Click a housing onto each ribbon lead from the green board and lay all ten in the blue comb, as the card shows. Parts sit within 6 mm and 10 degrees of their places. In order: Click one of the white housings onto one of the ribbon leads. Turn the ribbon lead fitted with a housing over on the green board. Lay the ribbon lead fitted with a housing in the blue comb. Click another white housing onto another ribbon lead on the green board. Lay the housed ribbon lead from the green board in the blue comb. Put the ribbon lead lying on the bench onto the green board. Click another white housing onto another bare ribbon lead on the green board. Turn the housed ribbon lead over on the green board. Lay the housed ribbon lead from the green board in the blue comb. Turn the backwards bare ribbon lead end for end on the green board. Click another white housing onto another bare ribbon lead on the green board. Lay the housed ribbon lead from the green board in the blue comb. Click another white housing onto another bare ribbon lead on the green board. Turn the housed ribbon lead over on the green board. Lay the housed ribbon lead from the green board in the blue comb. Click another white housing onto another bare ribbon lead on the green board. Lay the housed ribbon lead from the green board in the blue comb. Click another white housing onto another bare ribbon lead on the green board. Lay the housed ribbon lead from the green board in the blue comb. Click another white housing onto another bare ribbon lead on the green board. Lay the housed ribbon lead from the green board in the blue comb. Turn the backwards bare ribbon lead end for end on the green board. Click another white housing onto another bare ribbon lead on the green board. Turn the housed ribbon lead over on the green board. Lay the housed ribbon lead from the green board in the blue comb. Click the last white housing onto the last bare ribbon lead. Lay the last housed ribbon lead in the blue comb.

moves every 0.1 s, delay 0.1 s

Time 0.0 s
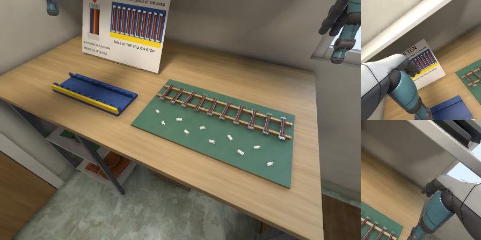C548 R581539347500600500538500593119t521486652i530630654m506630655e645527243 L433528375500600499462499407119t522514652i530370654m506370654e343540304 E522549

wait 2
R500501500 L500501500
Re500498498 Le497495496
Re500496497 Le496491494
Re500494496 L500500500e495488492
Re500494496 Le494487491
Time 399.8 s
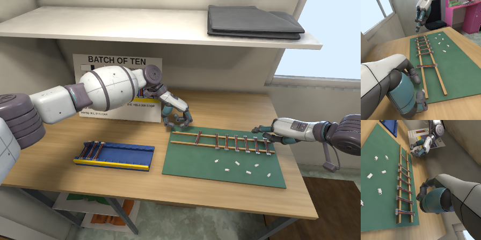C544 R590631358511590542420483557000t544596617i540636649m507550581e666538238 L490646382499594467400500501010t524463633i526420635m509446592e397572320 E500546

L498502500
hold
hold
hold
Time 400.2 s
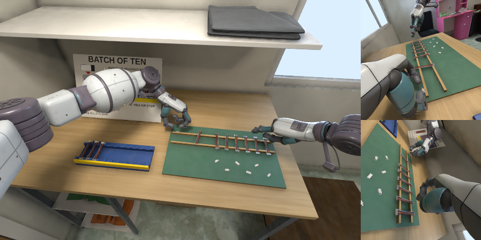C544 R590631358511590542419483557000t544596617i540636649m507550581e666538238 L490647382503594466400505505010t524463633i526420635m509446592e398573320 E500546

hold
L505506499499502500500
L509511499499503500500
L509516499
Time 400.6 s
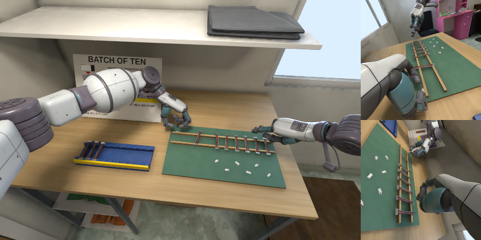C544 R590631358511590542419483557000t544596617i540636649m507550581e666538238 L492648382502594465400505507010t524463633i526420635m509446592e402575321 E500546

L504516500
L501513500
L500508500
Lt500500501
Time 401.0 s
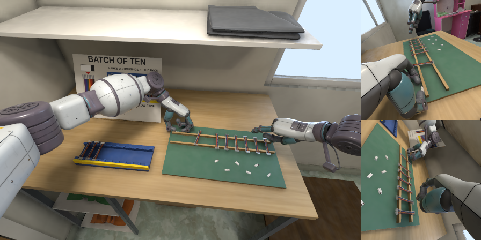C544 R590631358511590542420483557000t544596617i540636649m507550581e666538238 L493654382502593464400505508009t525463632i526420635m509446592e404577321 E500546

hold
L501504499499500500500t499501502
hold
L500504499
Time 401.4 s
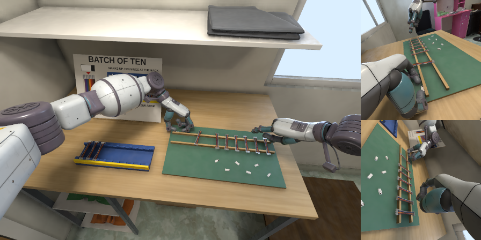C544 R590631358511590542420483557000t544596617i540636649m507550581e666538238 L493654382501593464400505508009t525463632i526420635m509446592e404577321 E500546

Lt499500501i500502500
Lt499496501i500505500
Li501505500
Li501505500
L501505499i501505500
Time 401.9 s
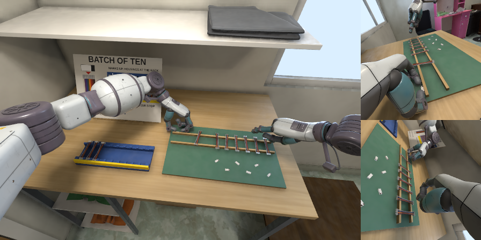C544 R590631358511590542419483557000t544596617i540636649m507550581e666538238 L493654382501593464400504508005t525461633i527425635m509446592e404577321 E500546

Lt499497500i500505500
Li500505500
Lt499500500i500502500
Lt499499500i500502499
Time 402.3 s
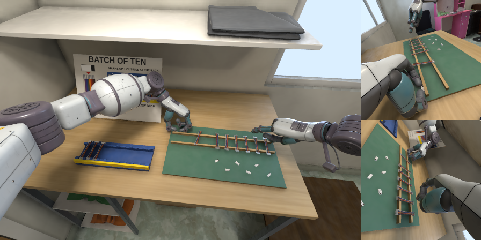C544 R590631358511590542419483557000t544596617i540636649m507550581e666538238 L493654383501593464400504508003t525461633i527430636m509446592e404577321 E500546

Lt500496499i501503498m500500496
hold
Lt500494499i501504498m500500496
Lm500500496
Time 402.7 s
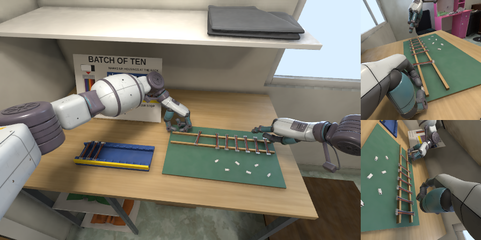C544 R590631358511590542419483557000t544596617i540636649m507550581e666538238 L493654382501593464400504508003t525461633i527430636m509446589e404577321 E500546

Lm500500496
Lm500500496
Lm500500496
hold
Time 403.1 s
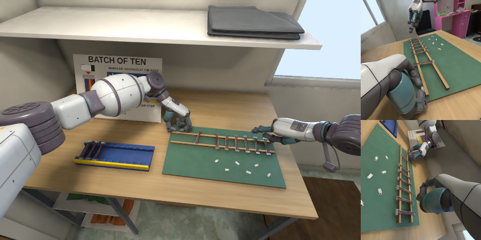C544 R590631358511590542419483557000t544596617i540636649m507550581e666538238 L493654382501593464400504508003t525461633i527430636m509446584e404577321 E500546

Lm500500496
hold
hold
L501504500m500499499
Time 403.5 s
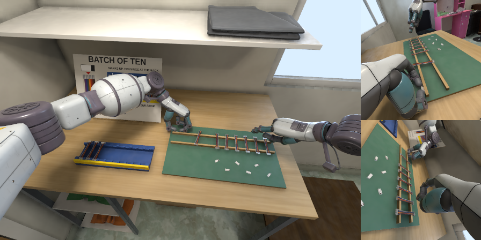C544 R590631358511590542419483557000t544596617i540636649m507550581e666538238 L493654382501593464400504508003t525461633i527430636m509446580e404577321 E500546

L501504501
L501503502
L501503504
L502503505500500500500
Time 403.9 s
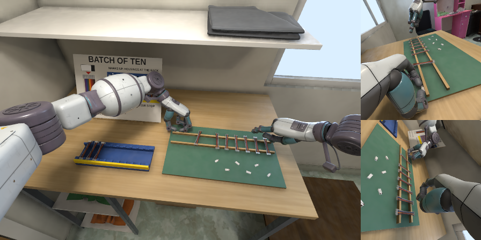C544 R590631358511590542419483557000t544596617i540636649m507550581e666538238 L493654383501593464400505508003t526461633i527430636m509445579e405577321 E500546

L501503505
L501503505
L500503504
hold
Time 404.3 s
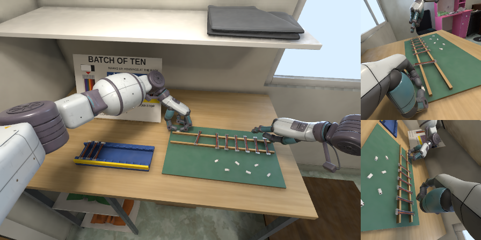C544 R590631358511590542420483557000t544596617i540636649m507550581e666538238 L494654385501593464400504507003t526461633i527430636m509445579e407577322 E500546

hold
hold
L500503503
L500503504
L500503505
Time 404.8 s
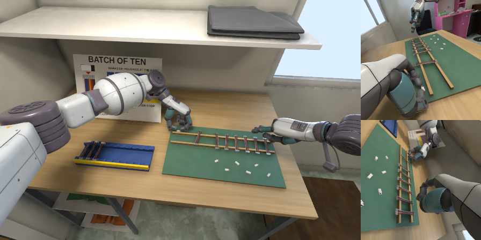C544 R590631358511590542419483557000t544596617i540636649m507550581e666538238 L494654386501593464400504508003t526460633i527429636m509445579e408577322 E500546

L500503505
hold
Lt497496498i501505497
hold
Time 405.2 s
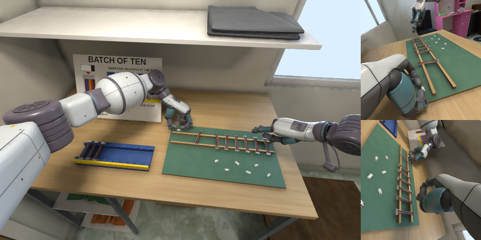C544 R590631358511590542420483557000t544596617i540636649m507550581e666538238 L494654387501593464400504508003t526460633i527429636m509445579e409577323 E500546

hold
Lt499498500i500503499
Lt501500500i500500501
Li500499500
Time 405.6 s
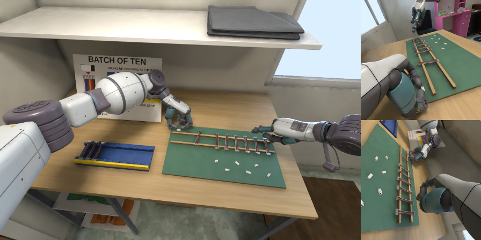C544 R590631358511590542419483557000t544596617i540636649m507550581e666538238 L494654387501593464400504508003t526461633i527429636m509445579e409577323 E500546

Lt500501500
Lt500502501i500498500
Lt499503501i500498500
Lt499507501i499495500m500500501
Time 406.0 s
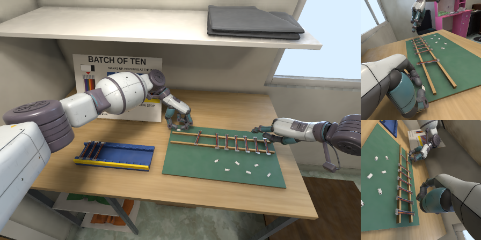C544 R590631358511590542419483557000t544596617i540636649m507550581e666538238 L494654387501593464400504508004t527461632i527428636m509445579e409577323 E500546

Lt498508502i499493500m500501506
Lt497508501m500500507
Lt496506502m500500507
Lm500500507
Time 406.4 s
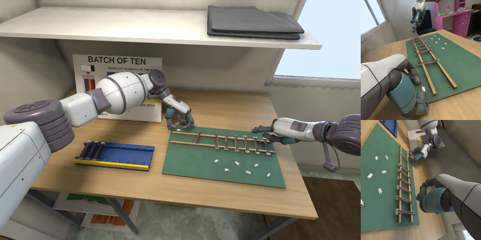C544 R590631358511590542420483557000t544596617i540636649m507550581e666538238 L494654387501593464400504508013t526466632i526421636m509445586e409577323 E500546

Lt496504502m500501506
L498502501t496504501m500500505
L498500501
L498497500501500500500t497503502
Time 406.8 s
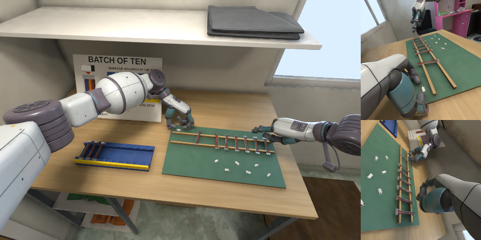C544 R590631358511590542420483557000t544596617i540636649m507550581e666538238 L494653387501593464400504508014t523467633i526421636m509446593e409577323 E500546

L497494499504499499500e484493497
L496492497508497499500t500500501
L495492496511496498500t502496499
L496494494512496498500t502495499
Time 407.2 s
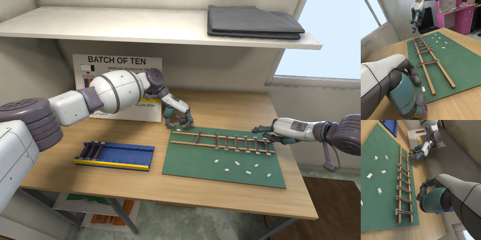C544 R590631358511590542419483557000t544596617i540636649m507550581e666538238 L493651386503596474400504505015t522468634i526421636m509445593e400574320 E500546

L495495494513496498500t502495499
L495496495513496498500
L494498495513496498500
L495499495511497498500e476496488
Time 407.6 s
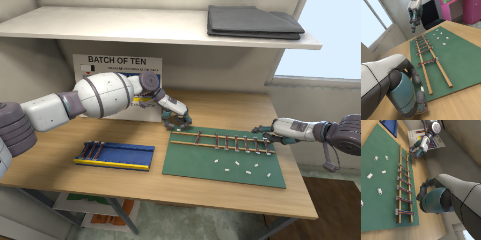C544 R590631358511590542419483557000t544596617i540636649m507550581e666538238 L491650385506600492400506500010t524463633i526421636m509445593e387573315 E500546

L496499496508498499500
L499499498504499499500
hold
hold
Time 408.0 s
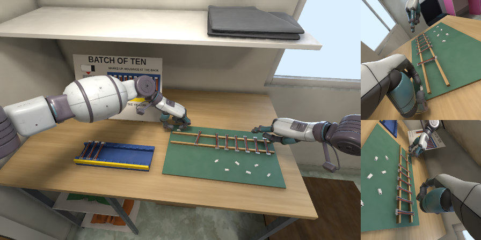C544 R590631358511590542419483557000t544596617i540636649m507550581e666538238 L490649384507600500400507499010t524463633i526421636m509445593e382572312 E500546

hold
hold
L505504501500504500500
L510507502500508500500
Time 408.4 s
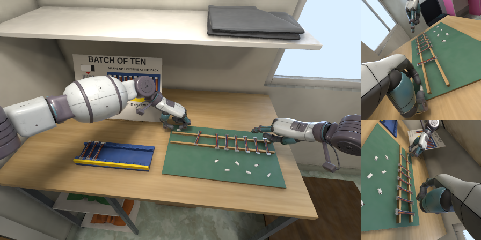C544 R590631358511590542419483557000t544596617i540636649m507550581e666538238 L491650385507600500400507501010t524463633i526421636m509445593e383573313 E500546

L510509502500507500500
L505508502
L501508500
L499507500
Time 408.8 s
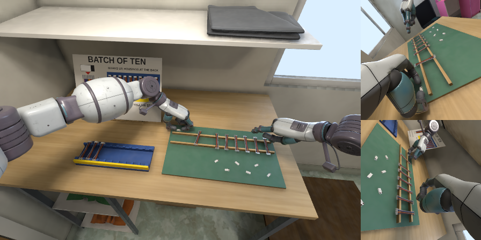C544 R590631358511590542420483557000t544596617i540636649m507550581e666538238 L493653385507600499400507507010t524463633i526421636m509445593e387575314 E500546

hold
L500502500t500502500i500501499
Lt500501500i500503499m500500498
Lt500498499i500504498m500501496
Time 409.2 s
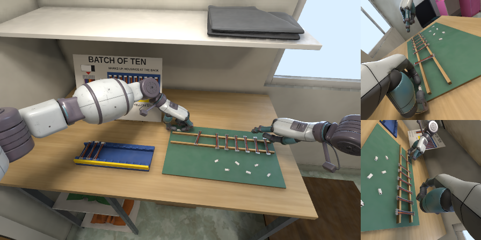C544 R590631358511590542420483557000t544596617i540636649m507550581e666538238 L493654385507600499400507507009t524463632i526422635m509445592e388576314 E500546

Li500505499
Lt500495499i501506498m500500496
Lt501495499i501505498m500500496
Lt501495499i501504498m500500496
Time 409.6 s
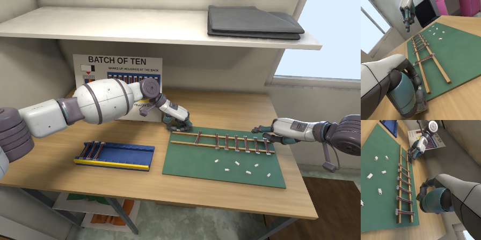C544 R590631358511590542419483557000t544596617i540636649m507550581e666538238 L493654385507600499400507507004t524460631i527427634m509446587e388576314 E500546

Li501504499m500500496
Lt500495499i500505499m500500496
Lt500494499m500500496
Li501506498m500500496
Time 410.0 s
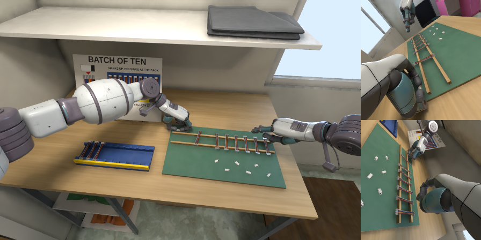C544 R590631358511590542419483557000t544596617i540636649m507550581e666538238 L493654385507600499400507507003t524460632i527427635m509446582e388576314 E500546

Li501507497m500499497
Lt501494498
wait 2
L500500500
R499500500 L500498500
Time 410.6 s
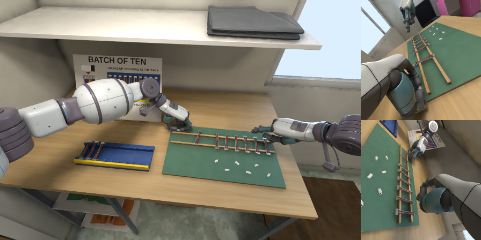C544 R590631358511590542419483557000t544596617i540636649m507550581e666538238 L493654385507600499400507507003t524460632i527427635m509445579e388576314 E500546

R493500501500501500500 L500493500
R483501503 L500488500
R467502505500503500500 L501485501
R455502506500504500500 L504485501498501500500e503490506
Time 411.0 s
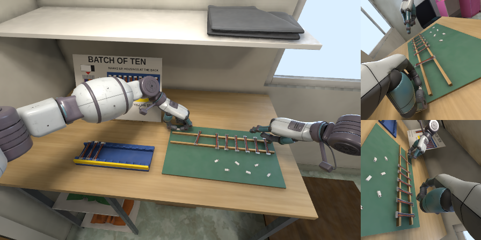C544 R585631359511590542420483558000t544596617i540636649m507550581e664539243 L493650385507600499400507507003t524460633i527427635m509445579e387574314 E500546

R446503508501505500500 L516481503496502500500
R444503509501505500500e484514545 L528478506495503501500
R443504509501505500500e480515549 L541483506495503501500
R444504509500504500500e477515550 L546493506495503502500
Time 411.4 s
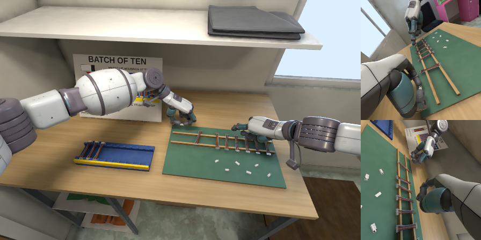C544 R564633362514590541425483564000t544596617i541636649m507550581e659545261 L501643386506600494401507509003t524460633i527428635m509445579e397570320 E500546

R446507508500504500500e474518549 L544509502495503501500
R449505509501504500500e473517545 L537517500495503501500t500492498i501507497m500499499
R461505507501503500500 L524520498497502501500
R474504505501502499500 L512516497498501500500
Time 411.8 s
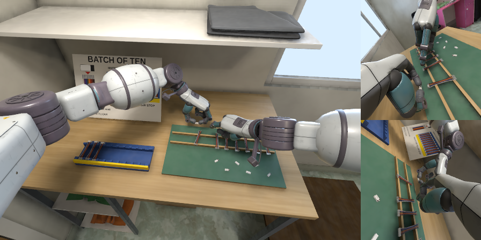C544 R542635366516590540429483568000t544596617i541636649m507550581e648551279 L518646386504599486401506513003t524460633i527428635m509444578e413573325 E500546

R489504501 L503510497
R496501500500500500500
hold
hold
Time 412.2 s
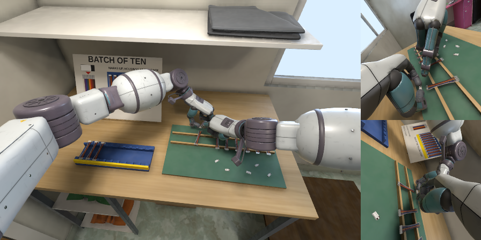C544 R538636367518590540430483569000t544596617i541636649m507550581e646553282 L520649386504599485401506513003t524459634i527427635m509444578e415575325 E500546

Lt501495497i501505497
R500500500 Lt501497498i501503498m500500501
R498505498500501500500 L500500500500500502500m500501502
R494515495500502501500 L500501499500499505500
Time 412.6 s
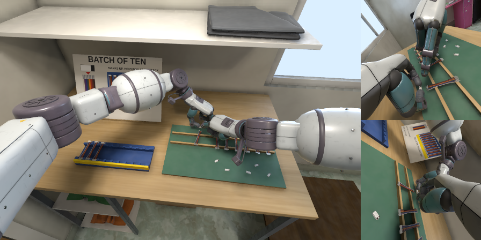C544 R538636367518590540430483569000t544596617i541636649m507550581e646553282 L519650386504599485401506513004t524460634i527427635m509444579e415574325 E500546

R492522493 L500502498499498506500i500503499m500501502
R493522494501501500500 L499502498499498507500
R495517497e495510504 L499501499499498507500
R498513498 L499502498499497507500
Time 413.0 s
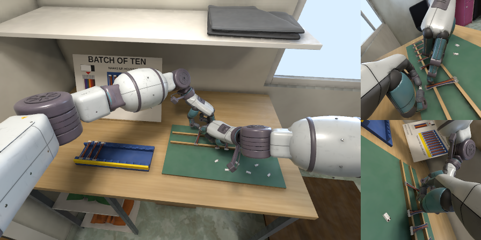C544 R535644365518590540431482570000t544596617i541636649m507550581e643560283 L519650385496599484401498511003t524460633i527427635m509445581e417571326 E500546

R500509499 L499503498499498506500
R500507499 L500500499500499503500
R500506500
R501507500
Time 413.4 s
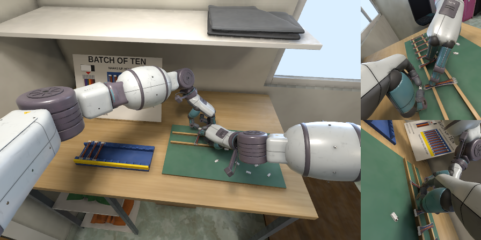C544 R534647364517590541431482570000t544596617i540638649m507550581e643561284 L518650385490598483401491509003t524460633i527427635m509445581e418570327 E500546

R501508500i501498501
R501509499i501497501
R501510500i502496502
R501511500i503495502
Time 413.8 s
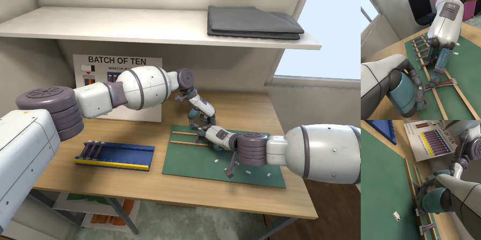C544 R534648364516589542431480570000t544596617i538640648m507550581e644563283 L518651385490598483401492509003t524460633i527427635m509445581e418570328 E500546

R501513500i503493503 L500501501
R501514500i504492503
R501514501
Ri505490504
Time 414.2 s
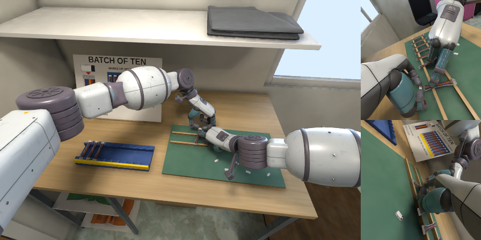C544 R534649364514589543432477569000t544596617i536641648m507550581e644564282 L518651385490598483401492509003t524460633i527427635m509445581e418570328 E500546

Ri505489504
Ri506488504
Ri506487505
Ri507487505
Ri507486505
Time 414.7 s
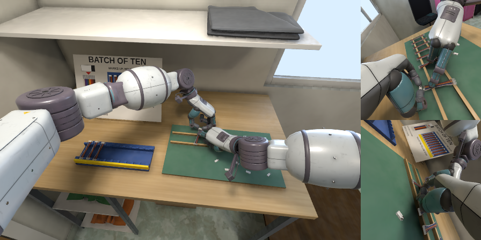C544 R534649365514589544432476569000t544596617i537640648m507550581e644565281 L518651385490598483401492509003t524460633i527427635m509445581e418570328 E500546

Ri507486505 L501502503
Ri508485505
Ri508485505
Ri507484505
Ri507484505
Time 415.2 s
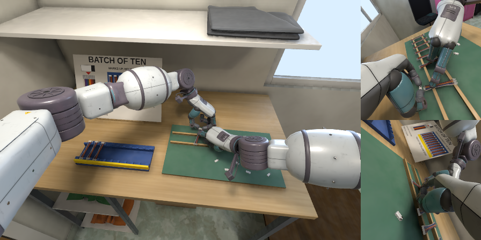C544 R534649365513589544432475570000t544596617i540638649m507550581e644565281 L519651385490598483401492509003t524460633i527427635m509445581e418570328 E500546

hold
R501514500 L499501501
R501514501i507484504 L498501499499500500500
Ri506483504 L498501499
R501514501 L499502499
R501514501i505483505 Le498497501
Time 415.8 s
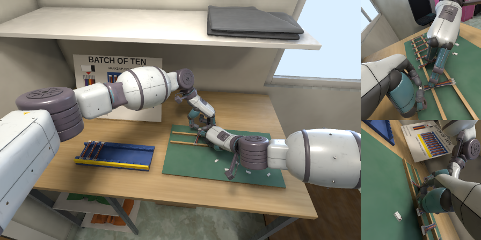C544 R534649365513589544432475569000t544596617i541637649m507550581e644565281 L518651384490598483401492509003t524460633i527427635m509445581e417570328 E500546

hold
R502515501i505483505 L500502502t501496498i501504498
hold
L500503501
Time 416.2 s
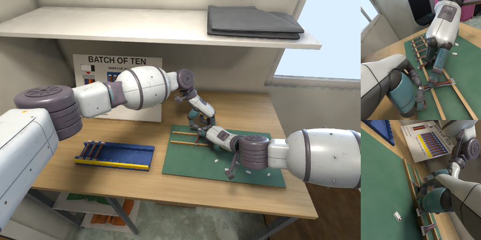C544 R534648366513589544432475569000t544596617i541637649m507550581e644564281 L518651384490598483401492509003t524460633i527427636m509445581e417569328 E500546

hold
Ri504482505 L500503501
hold
hold
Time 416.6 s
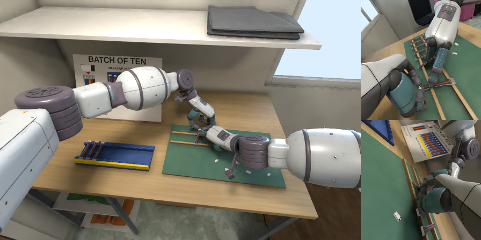C544 R534648366513589545432475569000t544596617i541637649m507550581e644564281 L518651384490598483401492509003t524460633i527427636m509445581e417570328 E500546

Ri503482506 L500501502
hold
L501501501
hold
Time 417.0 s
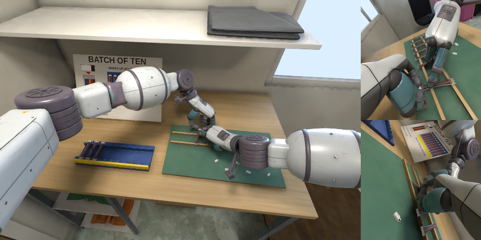C544 R534648366513589545432475569000t544596617i541636650m507550581e644564281 L518651384490598483401492509003t524460633i527427635m509445581e417570328 E500546

L502501501
hold
Ri503484504 L502501501
L501502501500503500500
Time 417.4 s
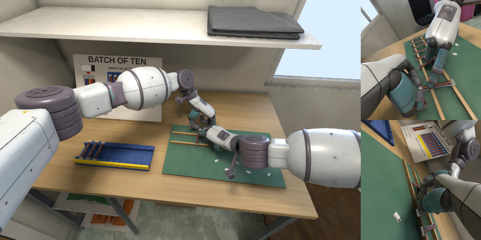C544 R534648366513589545432475569000t544596617i541636650m507550581e644564281 L519651384490598483401492509003t524460633i527427635m509445581e417570328 E500546

L501502501500506500500
Ri503484504 L500501500500507500500
R502515500 L500501500500507500500
Li500503499
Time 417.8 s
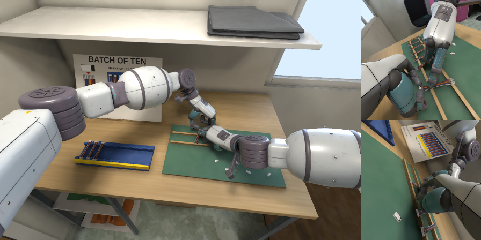C544 R534648365513589545432475569000t544596617i541636649m507550581e644564281 L519651383489598484402492516003t524460633i527427635m509445581e420570328 E500546

Ri502483505
Lm500500501
hold
hold
hold
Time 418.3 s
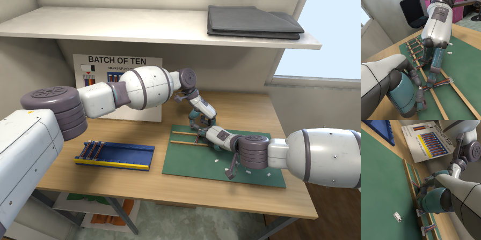C544 R534648365513589544432475569000t544596617i540636649m507550581e644564281 L519651383489598484402492519003t524460633i527427636m509445582e420570328 E500546

L500502502
hold
hold
L500503501
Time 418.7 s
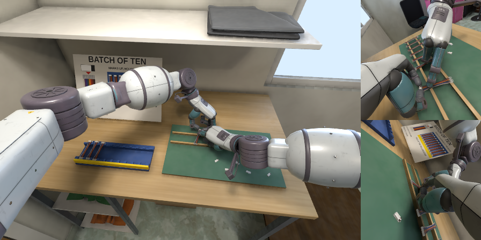C544 R534648365513589544432475569000t544596617i540636649m507550581e644564281 L519651383489598484402492519003t524460633i527427636m509445582e420570328 E500546

hold
Ri503482506 L499502501
hold
L500502501i501504498m500500499
